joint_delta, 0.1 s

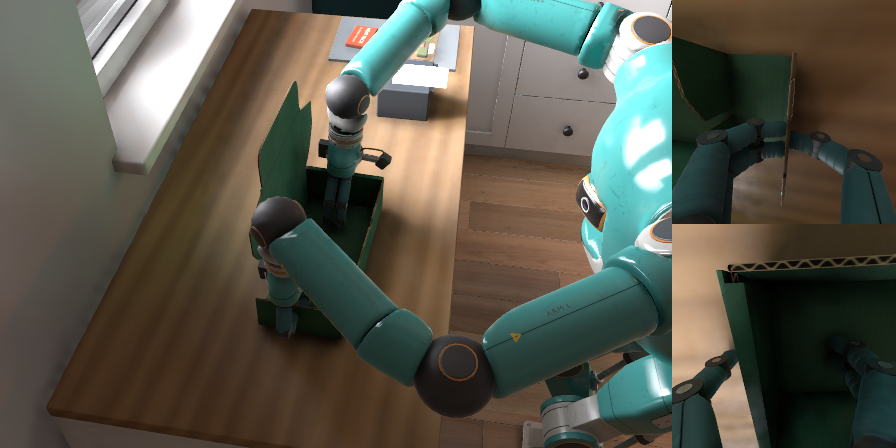R joints 119 48 -92 86 97 -74 -24, 570 -84 19, 5 0 -100, 6 100 0, 99, tips 0 -59 146, 12 56 147, -12 59 147. L joints 93 58 -51 81 86 -94 -52, 595 211 44, -1 -14 -99, 6 99 -14, 0, tips 0 12 128, 12 -4 130, -12 -4 130. Torso joints 367. Base. Camera 402 896 951, 13 -70 -71, -99 -17 -1

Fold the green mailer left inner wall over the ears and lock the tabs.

R498478481487485489512498t500500500i500497503m500500500 L505495496496496497502500t500495498i500503498m500503498 B500500500
